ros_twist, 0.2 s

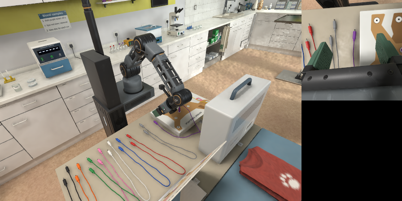R -4 -379 146, -9 70 -71, 99 13 0, 92. Base. Camera -455 -889 699, 49 65 -58, 76 -65 -8

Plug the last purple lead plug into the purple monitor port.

twist: {linear: {x: -0.011, y: 0.052, z: -0.089}, angular: {x: 0.07, y: 0.00, z: -0.22}}
gripper: {position: 0.052}
cmd_vel: {linear: {x: 0.000, y: 0.000}, angular: {z: 0.00}}
